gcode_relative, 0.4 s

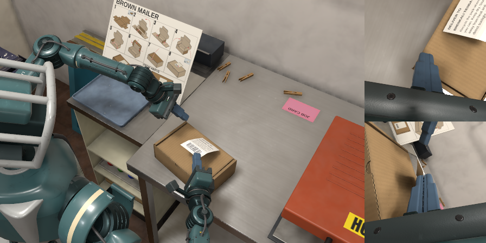R 397 -254 136, 81 58 -6, 23 -22 95, 0. L 507 -132 146, 36 -50 -79, -93 -15 -33, 0. Base. Camera -163 -602 1041, 54 39 -75, 58 -82 0

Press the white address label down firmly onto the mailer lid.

T1 G91 G1 X0.1 Y-0.3 Z-2.1 A1.2 B-0.2 C-0.4 S2.1
